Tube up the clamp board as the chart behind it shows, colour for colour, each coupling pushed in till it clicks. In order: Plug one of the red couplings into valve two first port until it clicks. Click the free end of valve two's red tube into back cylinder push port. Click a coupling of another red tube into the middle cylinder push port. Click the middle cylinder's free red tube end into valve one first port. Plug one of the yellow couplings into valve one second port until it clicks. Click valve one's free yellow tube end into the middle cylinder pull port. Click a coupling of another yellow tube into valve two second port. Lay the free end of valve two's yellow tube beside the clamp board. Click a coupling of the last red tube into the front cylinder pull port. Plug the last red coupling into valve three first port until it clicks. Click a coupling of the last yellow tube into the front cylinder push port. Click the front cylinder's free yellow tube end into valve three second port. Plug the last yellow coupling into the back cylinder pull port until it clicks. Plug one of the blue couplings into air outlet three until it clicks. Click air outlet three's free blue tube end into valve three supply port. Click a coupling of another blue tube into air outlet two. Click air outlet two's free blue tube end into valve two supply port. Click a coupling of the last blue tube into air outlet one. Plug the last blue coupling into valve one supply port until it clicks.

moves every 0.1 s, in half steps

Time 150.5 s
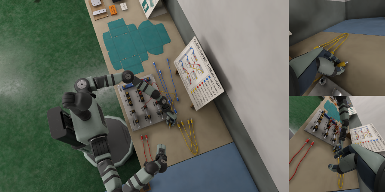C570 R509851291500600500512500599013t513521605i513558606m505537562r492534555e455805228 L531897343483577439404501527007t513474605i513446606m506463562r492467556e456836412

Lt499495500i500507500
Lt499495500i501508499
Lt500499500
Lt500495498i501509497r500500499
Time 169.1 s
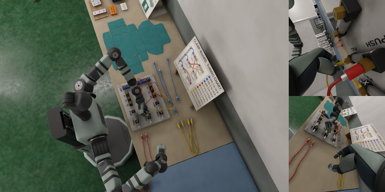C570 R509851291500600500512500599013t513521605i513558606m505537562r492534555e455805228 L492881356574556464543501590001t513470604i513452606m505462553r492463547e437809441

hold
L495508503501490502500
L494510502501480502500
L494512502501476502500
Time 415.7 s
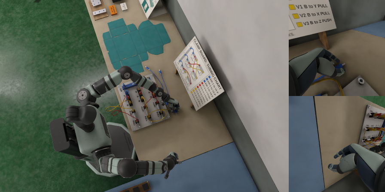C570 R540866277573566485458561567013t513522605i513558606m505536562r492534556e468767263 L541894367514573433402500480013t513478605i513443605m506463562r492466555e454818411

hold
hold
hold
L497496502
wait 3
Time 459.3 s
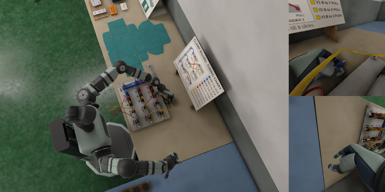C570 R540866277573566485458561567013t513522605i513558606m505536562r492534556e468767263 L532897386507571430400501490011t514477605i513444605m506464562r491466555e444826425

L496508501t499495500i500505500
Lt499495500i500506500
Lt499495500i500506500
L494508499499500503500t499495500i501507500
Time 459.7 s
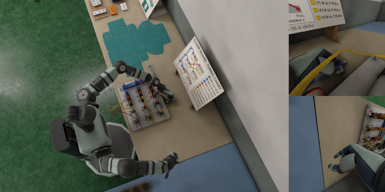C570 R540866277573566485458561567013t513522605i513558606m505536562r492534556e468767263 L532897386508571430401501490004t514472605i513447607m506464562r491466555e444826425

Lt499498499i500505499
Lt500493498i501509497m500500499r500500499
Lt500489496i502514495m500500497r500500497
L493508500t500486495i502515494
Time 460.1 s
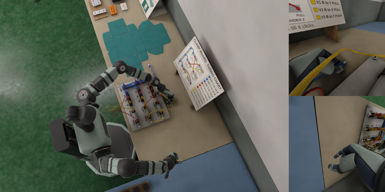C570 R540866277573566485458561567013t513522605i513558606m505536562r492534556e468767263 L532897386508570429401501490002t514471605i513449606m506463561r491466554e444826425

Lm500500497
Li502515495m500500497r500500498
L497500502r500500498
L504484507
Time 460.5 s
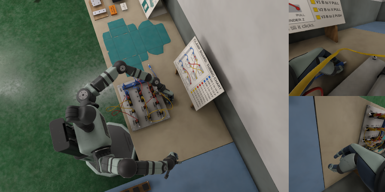C570 R540866277573566485458561567013t513522605i513558606m505536562r492534556e468767263 L532897386507571430400500490002t513471604i513449606m506463558r491466551e444826425

L512462511501498502500t501487496m500500497r500500498
L521436515502496503500t502491497i502511496r500499498
L523418514505494508500t502494499i501507498
L519404511509488513500t502493498m500499498
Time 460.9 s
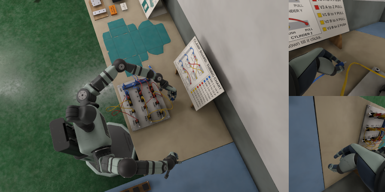C570 R540866277573566485458561567013t513522605i513558606m505536562r492534556e468767263 L536885389507572431401497487003t513471605i513449606m506463555r491465549e445818424

L513402508509484518500m500499499
L506414506511484521500e498438475
L506428506511484521500e504450469
L507442507509486518500t501492497i502509497m500500501e509458463
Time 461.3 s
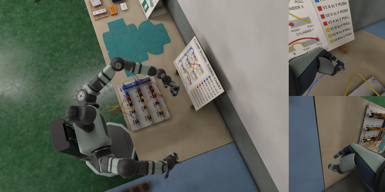C570 R540866277573566485458561567013t513522605i513558606m505536562r492534556e468767263 L538867390503578438405484474003t513471605i513449606m506462554r491465549e444803419

L504460507509488513500t501493498i501508498
L502482503
L498494501
hold
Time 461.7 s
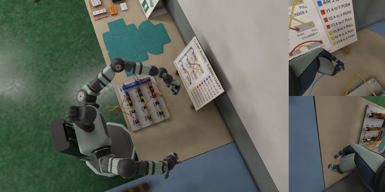C570 R540866277573566485458561567013t513522605i513558606m505536562r492534556e468767263 L539862391502581441407479469003t513471605i513449606m506462555r491465549e445798414

hold
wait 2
L497500499
hold
hold
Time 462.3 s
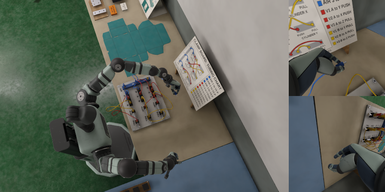C570 R540866277573566485458561567013t513522605i513558606m505536562r492534556e468767263 L539862392502581441407479469003t513471605i513449606m506462555r491465549e445798415

hold
B500503500
B500514500
B500529500
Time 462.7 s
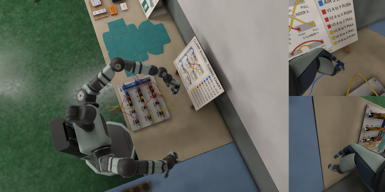C570 R540866279573567486457561567013t513522605i513558606m505536562r492534556e467767266 L539862394502581441407479469003t513471605i513449606m506462555r491465549e444798417

B500540500
B500540501
B500531501
hold
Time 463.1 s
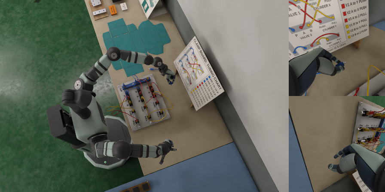C570 R533865298574566485458562566013t513522605i513558606m505536562r492534556e462767281 L532862412502580440407479469003t513471605i513449606m506462555r491465549e438799432

hold
L504496481
hold
hold
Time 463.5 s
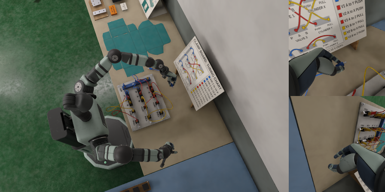C570 R535866293573567486457561567013t513522605i513558606m505536562r492534556e462768280 L533862408502581441407479469003t513471605i513449606m506462555r491465549e439798432

hold
hold
L498498497
hold
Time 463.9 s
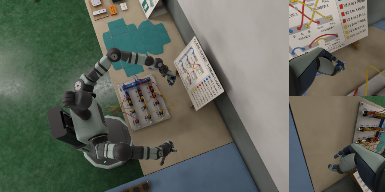C570 R534866295573566486458561566013t513522605i513558606m505536562r492534556e462767281 L533862409502581441407479469003t513471605i513449606m506462555r491465549e438798432

hold
L495494518508490512500
L489488538514480525500
L472486545519472533500t502492498i501508497
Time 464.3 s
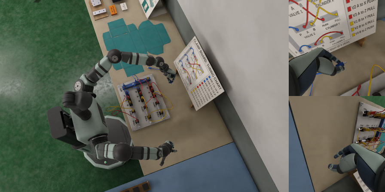C570 R534866295573566485458561567013t513522605i513558606m505536562r492534556e462767281 L531861415498584446414471458003t513471605i513449606m506462555r491465549e440796429

L452494543521468539500t502493498
L444496542523466542500t502492498
L442498540524464544500t501491497i501509497
L444498539527464545500t501489497i501510497m500500499r500499499
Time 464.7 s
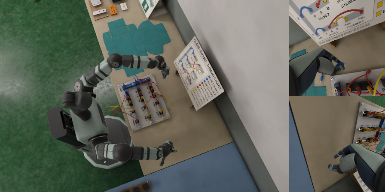C570 R534866294573566486458561567013t513522605i513558606m505536562r492534556e462767281 L519861424482589459441457432003t514471605i513449606m506462555r491465549e442790418

L446498538527464545500t501488496i502512496m500500498
L446498538525464546500t501487496i502513496r500499498
L444500539524464544500t502487496i503515495
L443500537523466542500
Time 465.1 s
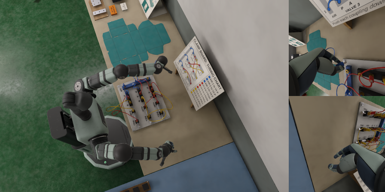C570 R534866294573566486457561567013t513522605i513558606m505536562r492534556e462767281 L507861433463587468477458412003t514471605i514449606m506462553r491464547e451797403

L443500537521470539500
L453498533518476531500
L461498528513482523500t502488496i501512495m500500499
L462500522510484520500t502492498i500508497
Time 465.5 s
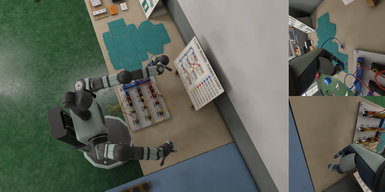C570 R534866294573566486458561567013t513522605i513558606m505536562r492534556e462767281 L498860440450581470502466406003t514471605i514450606m506462553r491464547e456807397

L459500522510484520500t502493498i500507498m500500501r500501501
L451500520511484521500i500507498
L445502514514482525500t499493498m500500502r500501502
L470514479514482525500
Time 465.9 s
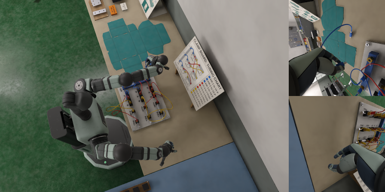C570 R534866294573566486458561567013t513522605i513558606m505536562r492534556e462767281 L489860443442576470517475405003t514471605i513449606m506462554r491465548e457810395

L501532442511482521500
L512550442511486517500
L508560464508490512500e508556505
L500556486e500534512
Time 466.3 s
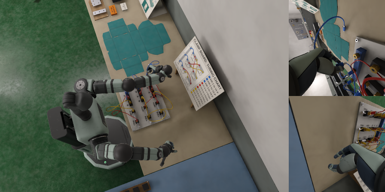C570 R534866294573567486457561567013t513522605i513558606m505536562r492534556e462767281 L491870432436570469530486406003t512471605i513449606m506462554r491465549e459823392

L496540498500498500500i501509497m500501501e500524512
L496520501e499516510
L497506499i501508498
hold
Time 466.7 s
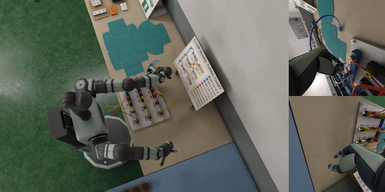C570 R534866294573566486458561567013t513522605i513558606m505536562r492534556e462767281 L491876432436570469531486406003t512471605i513449606m506463555r491465549e459825393

hold
hold
hold
L494498502
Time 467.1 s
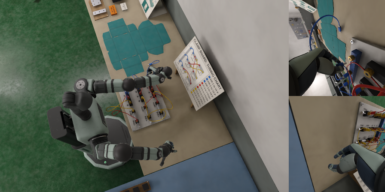C570 R534866294573566486457561567013t513522605i513558606m505536562r492534556e462767281 L491876432436570469531486406003t512471605i513449606m506463555r491465549e459826393

L492496503
hold
hold
L496500501
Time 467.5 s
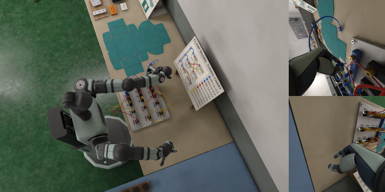C570 R534866294573566486458561567013t513522605i513558606m505536562r492534556e462767281 L491876432436570469531486406003t512471605i513449606m506463555r491465549e459825393

hold
hold
hold
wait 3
L497510502510500501500
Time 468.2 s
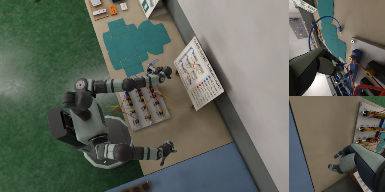C570 R534866294573566486458561567013t513522605i513558606m505536562r492534556e462767281 L491876432436570469531486406003t512471605i513449606m506463555r491465549e459825393

L497520502519500500500
L497520502516500499500
L497514502509500499500
L496512501
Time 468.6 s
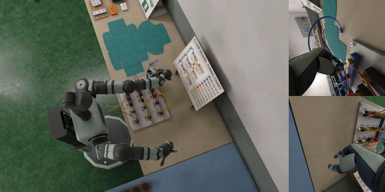C570 R534866294573566486457561567013t513522605i513558606m505536562r492534556e462767281 L491880433436573476531496405003t512471605i513449606m506463555r491465549e459829391

L496510501
L496508501
L496504501
Lt502492498i501509497
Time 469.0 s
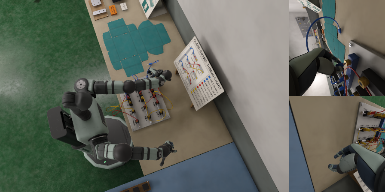C570 R534866294573566486458561567013t513522605i513558606m505536562r492534556e462767281 L491882433436573477531497405003t511471605i513449606m506463555r491465549e459830391

L494502502t503491498i502510497m500499499
Lt503490497i502512496r500499499
Lt503488496i502512496m500499498
Lt503487496i502514495r500499498
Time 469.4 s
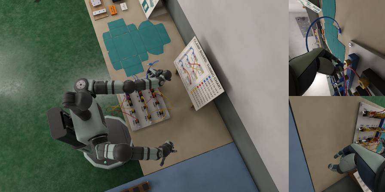C570 R534866294573566486458561567013t513522605i513558606m505536562r492534556e462767281 L491882433436573477531497405003t511471605i513450606m506462554r491464548e460830391

L497502499500496500500t503483494i503518493r500500499
L498504501500488500500t504479492i504522491
L497506502500480500500i504522490
L497510502498476501500e494528554
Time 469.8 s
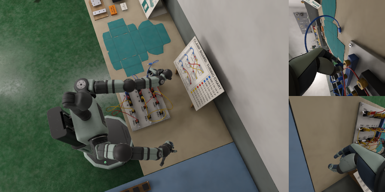C570 R534866294573566486458561567013t513522605i513558606m505536562r492534556e462767281 L491882433438573472538497408002t510470604i513450606m506462553r491464547e459833396

L495512503498476501500t505479491e493512552
L496510501499478498500e493494548
L498508497501482494500e496490538
L498506497499490496500e495500518
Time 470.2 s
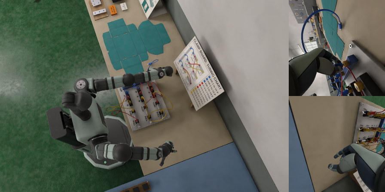C570 R534866294573566486458561567013t513522605i513558606m505536562r492534556e462767281 L491883433444574463552497415001t508469604i514450606m506462553r491464547e458832405

hold
hold
L498506497499500498500
L496508498500502500500t507479491i504524489
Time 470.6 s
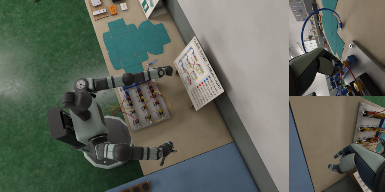C570 R534866294573566486458561567013t513522605i513558606m505536562r492534556e462768281 L491883433444574462554497416001t508469604i514449606m506462553r491464547e458832406

L497510495504512502500t507478490i504525488
L497510492508520502500t507477490i504526488
L497510492509522499500
L496510493506520498500
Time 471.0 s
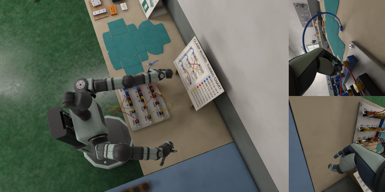C570 R534866294573566486458561567013t513522605i513558606m505536562r492534556e462768281 L491883433440575473543502410000t507469603i514450606m506462553r491464547e459828399

L495510496502512499500
hold
L496510498
hold
